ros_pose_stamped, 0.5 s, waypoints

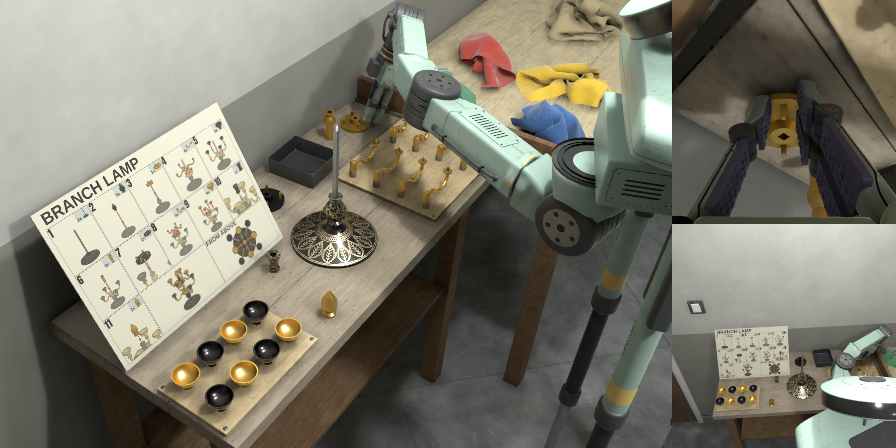R 677 -538 20, 26 13 -96, -47 88 0, 21. Base. Camera 405 1016 981, 17 -75 -64, -97 -24 2
pose: {position: {x: 0.6771, y: -0.5375, z: 0.0202}, orientation: {x: -0.239, y: 0.959, z: 0.034, w: 0.145}}
gripper: {position: 0.0211}
base: {forward: 0.0000, left: 0.0000, turn_left: 0.000}

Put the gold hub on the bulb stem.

pose: {position: {x: 0.6784, y: -0.5373, z: 0.0156}, orientation: {x: -0.240, y: 0.959, z: 0.033, w: 0.145}}
gripper: {position: 0.0000}
base: {forward: 0.0000, left: 0.0001, turn_left: 0.000}
